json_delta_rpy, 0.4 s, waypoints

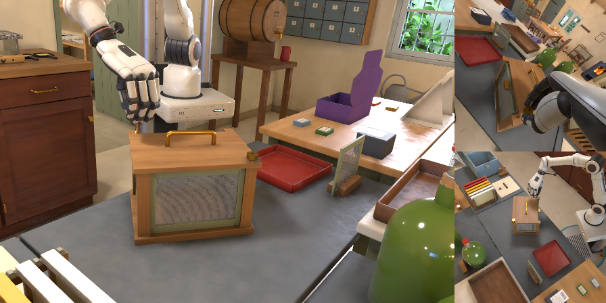R 502 -317 977, 0 2 -100, 79 61 1, 18, tips 21 46 176, 30 85 178, 6 85 178, -18 81 173, -39 83 155. Base. Camera 1435 -606 1282, -79 48 -38, 49 87 8

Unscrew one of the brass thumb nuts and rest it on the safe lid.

{"arm": {"position": {"x": 29.4, "y": 9.8, "z": 0.4}, "rotation": {"roll": -0.6, "pitch": 0.2, "yaw": -32.5}, "grip": 0.02, "thumb": {"thumb_x": 1.0, "thumb_y": 15.2, "thumb_z": -4.1}, "index": {"index_x": -0.7, "index_y": -8.8, "index_z": -2.2}, "middle": {"middle_x": 0.5, "middle_y": -7.2, "middle_z": -2.9}, "ring": {"ring_x": 0.0, "ring_y": -0.1, "ring_z": 0.0}}}
